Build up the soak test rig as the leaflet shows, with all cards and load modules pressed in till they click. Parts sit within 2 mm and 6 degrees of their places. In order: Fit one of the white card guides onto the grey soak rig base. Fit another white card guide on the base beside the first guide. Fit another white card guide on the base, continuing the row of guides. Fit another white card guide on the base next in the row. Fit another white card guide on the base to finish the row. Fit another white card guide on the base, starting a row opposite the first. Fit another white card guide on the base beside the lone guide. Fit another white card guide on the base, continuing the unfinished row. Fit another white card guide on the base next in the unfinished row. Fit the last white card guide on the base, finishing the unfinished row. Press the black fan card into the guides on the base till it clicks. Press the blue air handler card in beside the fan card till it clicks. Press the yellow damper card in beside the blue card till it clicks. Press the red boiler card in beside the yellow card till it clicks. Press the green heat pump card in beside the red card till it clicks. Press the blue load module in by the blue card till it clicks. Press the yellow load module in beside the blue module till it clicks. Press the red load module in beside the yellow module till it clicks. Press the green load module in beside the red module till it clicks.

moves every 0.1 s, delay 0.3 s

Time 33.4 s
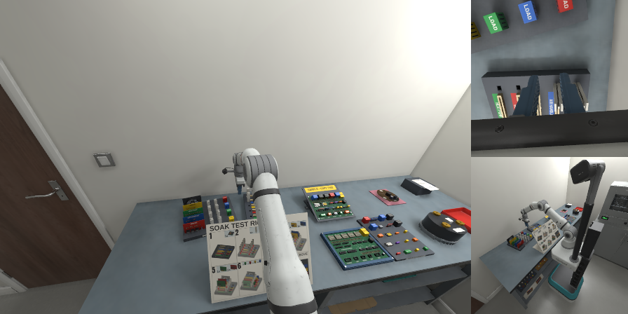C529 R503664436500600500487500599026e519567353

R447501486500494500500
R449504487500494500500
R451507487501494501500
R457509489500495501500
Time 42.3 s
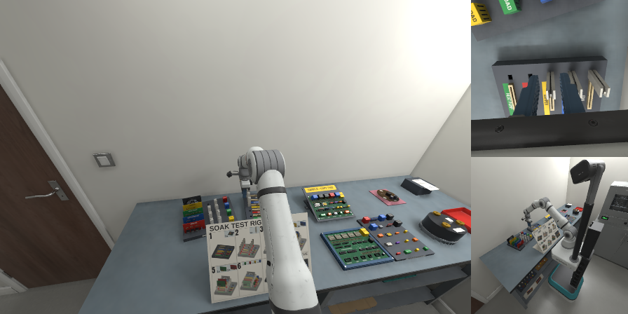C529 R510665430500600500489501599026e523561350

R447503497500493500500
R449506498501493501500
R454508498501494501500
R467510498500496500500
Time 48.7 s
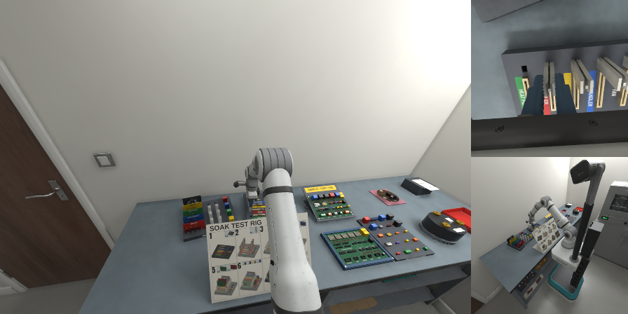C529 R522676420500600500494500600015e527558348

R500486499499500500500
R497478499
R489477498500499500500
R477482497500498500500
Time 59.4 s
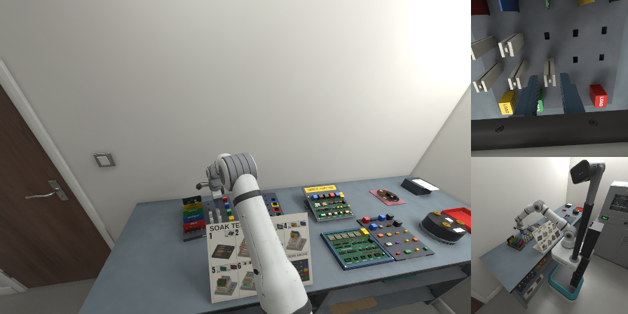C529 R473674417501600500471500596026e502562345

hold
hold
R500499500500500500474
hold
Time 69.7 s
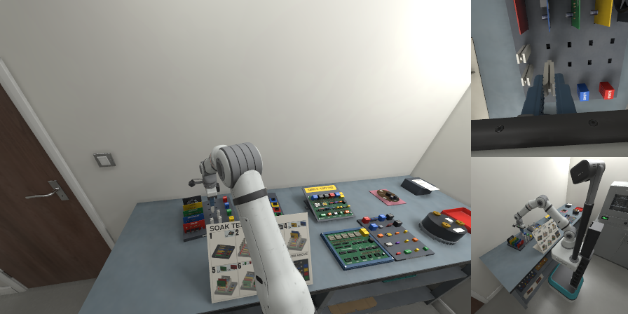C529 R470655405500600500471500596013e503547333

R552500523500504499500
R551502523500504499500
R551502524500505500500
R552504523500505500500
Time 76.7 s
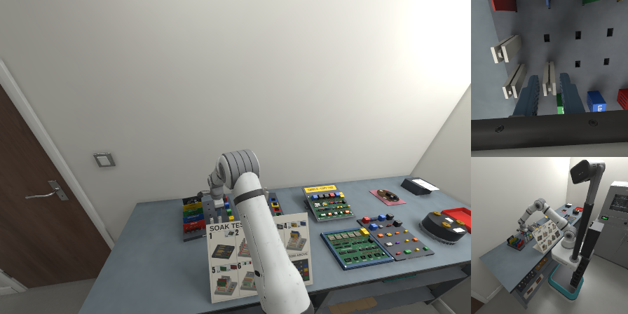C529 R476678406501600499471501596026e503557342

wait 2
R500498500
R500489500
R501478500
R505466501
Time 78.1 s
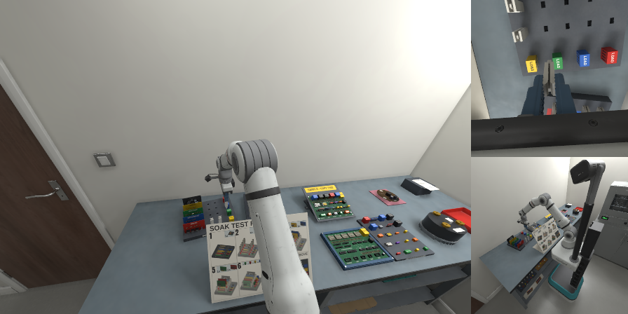C529 R493652412500600500475500597013e516546335

R556499519500505499500
R555503519501506499500
R554508518501506499500
R553515518500505500500
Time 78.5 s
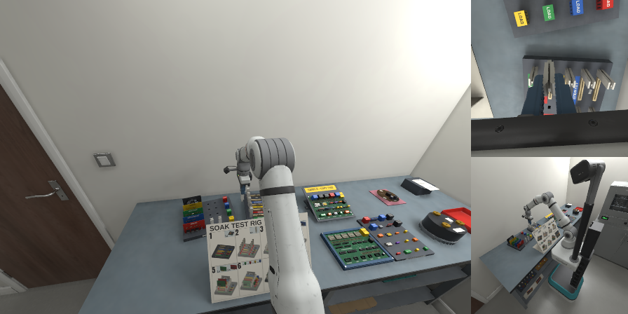C529 R513649419500600499481501598013e524546337

R551522517500504500500
R545530515500504500500
R536535512
R522532508501502499500
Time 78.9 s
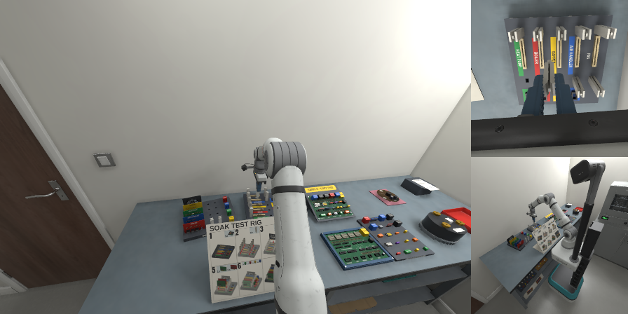C529 R536652427500600500489500599013e534552343

R510525504
R503513500
hold
hold
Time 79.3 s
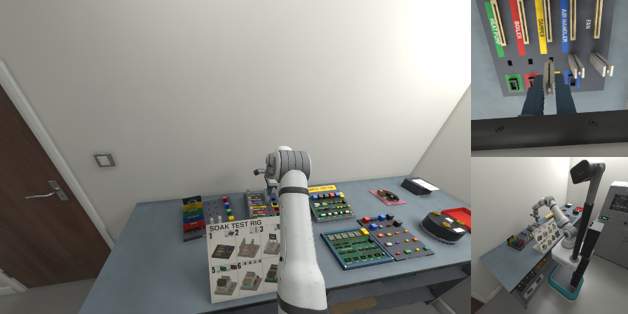C529 R551666432500600500493500600013e542563351

hold
R499503500499500500500
R500506500
R500509500499500501500
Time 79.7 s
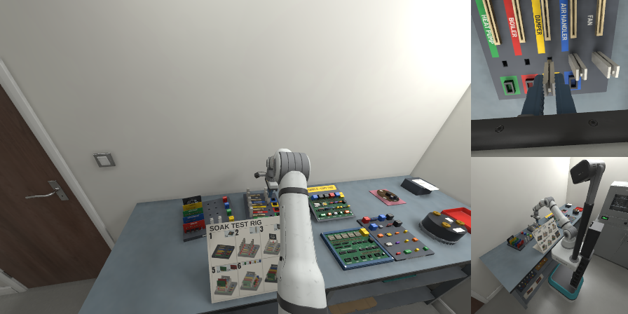C529 R552669432501600500493500600013e542563352

R500509500
R500510500
R500511499
R500510499
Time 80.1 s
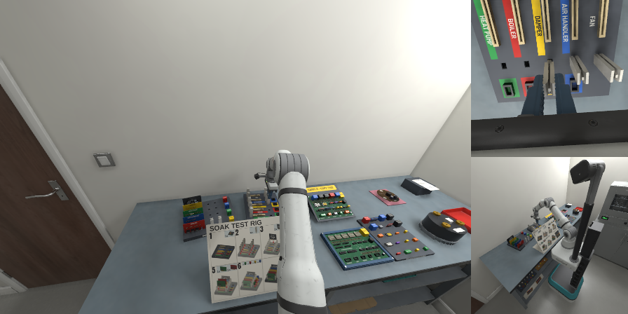C529 R551671432500600499493501600013e542565353

R500508499
hold
hold
R500501499499500500513
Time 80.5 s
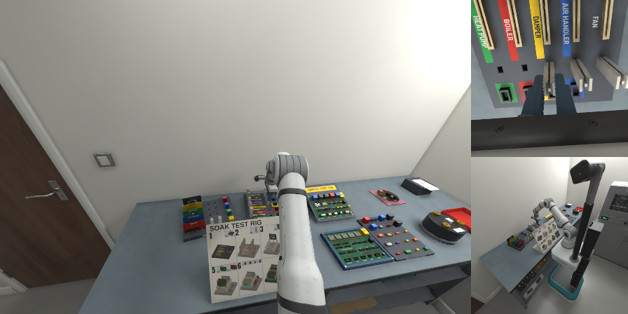C529 R551675432500600499493501600013e543567354

hold
hold
hold
R500497500
R500487500
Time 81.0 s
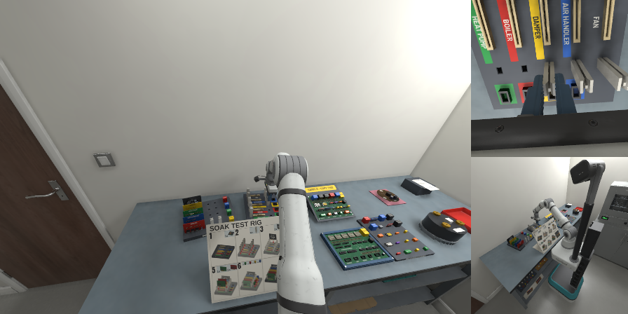C529 R551676432500600499493501600017e543568354

R498476499
R489475494501499500500
R477481489
R463487483500497500500
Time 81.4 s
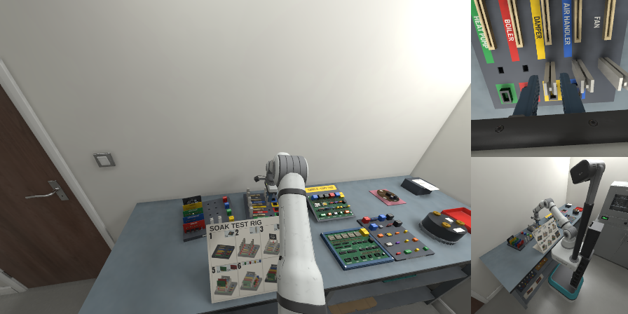C529 R551674432500600498493502600026e543567354

R454491479500496500500
R450493476500496500500
R450495475500496500500
R449497476500496500500
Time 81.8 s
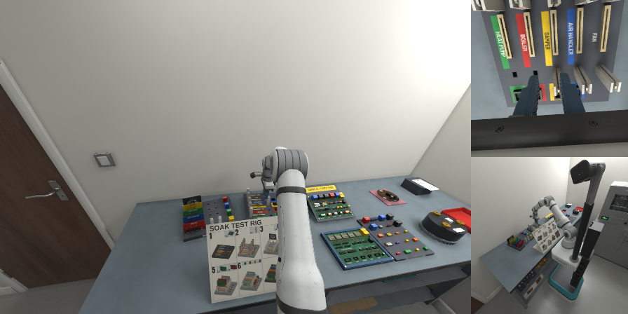C529 R543666428500600499491501600026e538559349

R449498476499496500500
R449499475499495500500
R450500475500495501500
R450501475500495501500
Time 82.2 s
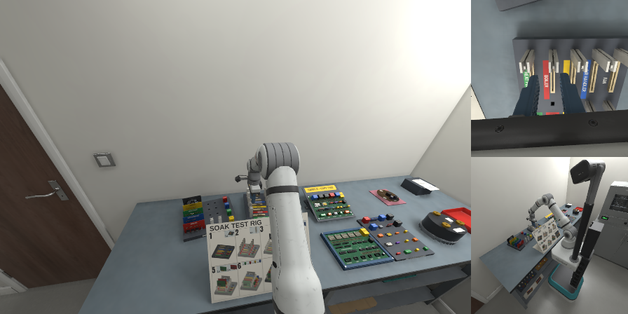C529 R522664418500600500485500599026e527551342

R449501476500496500500
R449502476500496500500
R449503476500496501500
R452505476500496501500
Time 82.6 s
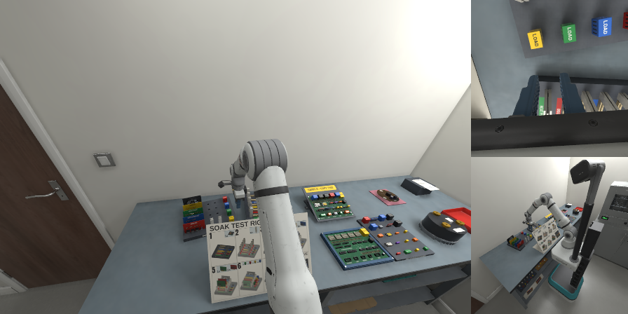C529 R501664407500600500478500598026e517547337

R455507478500496500500
R465509484
R478509490
R490505495500499501500
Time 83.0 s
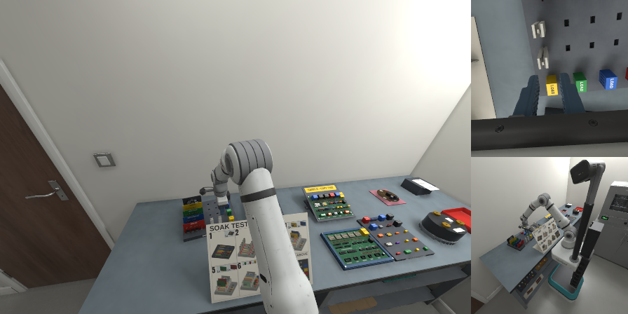C529 R477666396500600500472500596026e504546331

hold
hold
R501500500
hold
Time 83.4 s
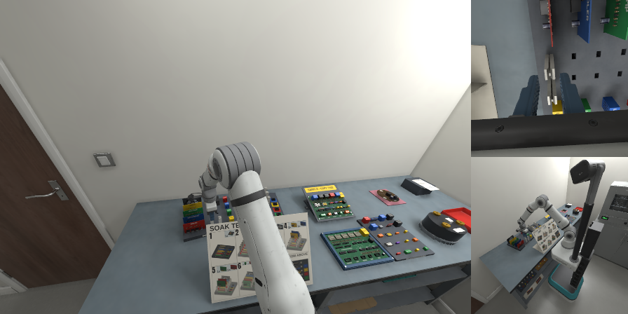C529 R469669392500600500470500595026e500547331

hold
R500509500
R500517501499501500500
R500521501
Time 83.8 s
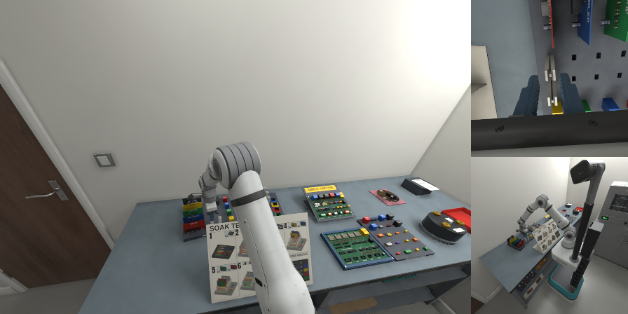C529 R469669392500600500470500595026e501547331

R500518501
R500512499
R500506499
hold
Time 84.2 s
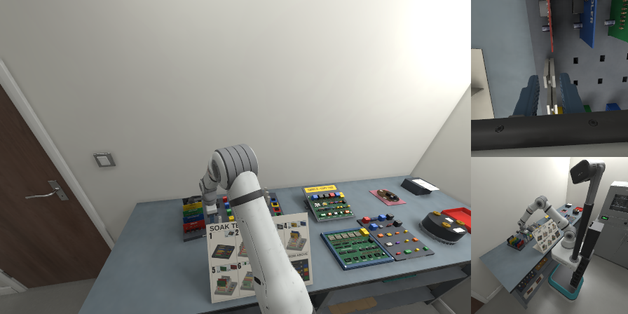C529 R469675392500600499471501596026e499551334

hold
R500500500500500500474
hold
hold
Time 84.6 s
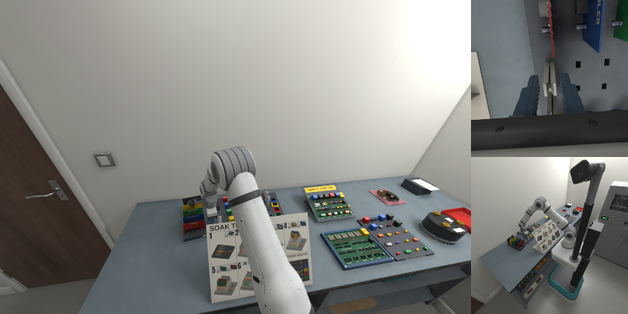C529 R469678392500600499471501596026e499552335

hold
hold
hold
R500498500
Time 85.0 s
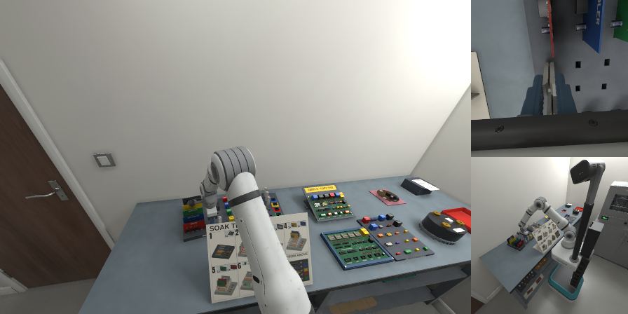C529 R469678392500600499471501596013e499552335

R500490500
R501480500
R502469500
R504460501
R509454503
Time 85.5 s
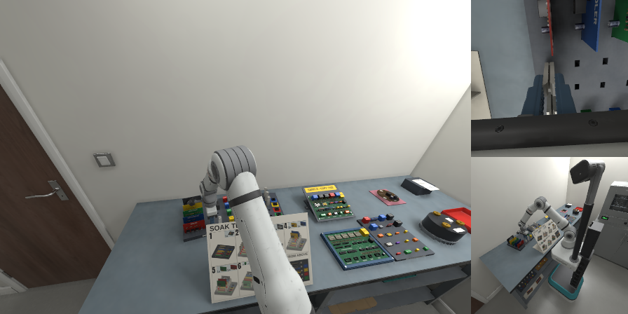C529 R469674392500600499471501596013e500550333

R517452505500501499500
R527456509500502500500
R535464512500502500500
R543478515500503500500
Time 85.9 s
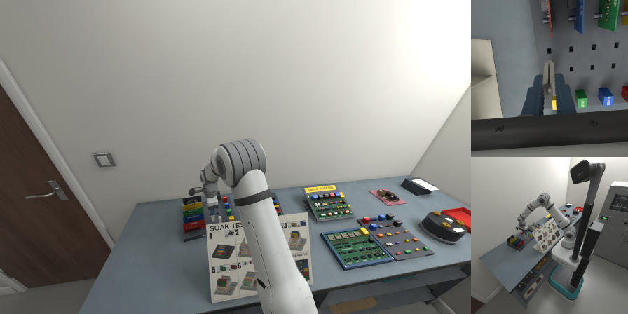C529 R473656394500600500471501596013e505542326

R548491517500504499500
R551499518500504500500
R551501518500504500500
R551503518500505500500
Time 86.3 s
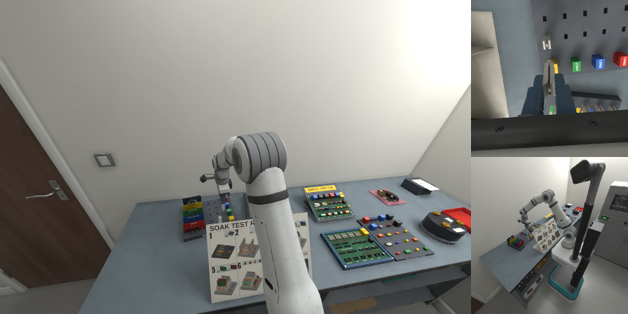C529 R487646399500600500475500597013e512538324

R551505518501505499500
R551508517501505499500
R551509517500504499500
R550511517500504500500
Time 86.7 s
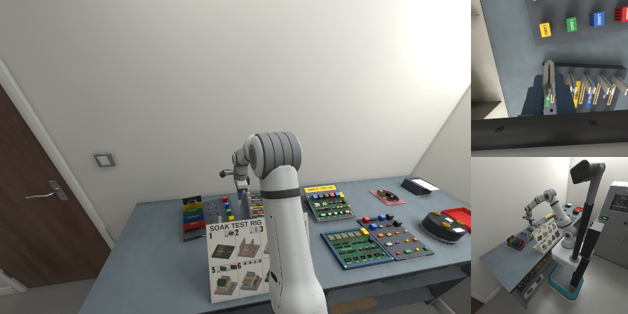C529 R511647407500600499482500598013e523539329

R549515518500504500500
R548518517500504500500
R547522516501504499500
R541527514501504499500
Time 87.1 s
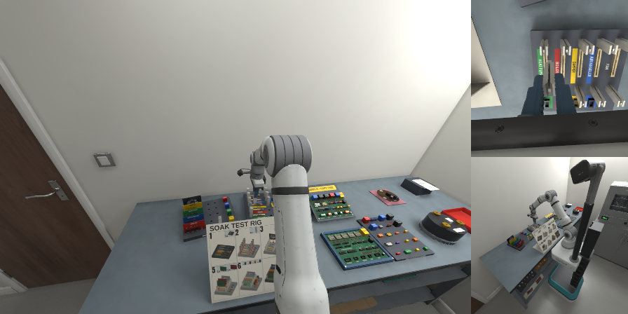C529 R532652415499600499488501599013e533544336

R534530511
R522528507500501500500
R511521504
R503511501
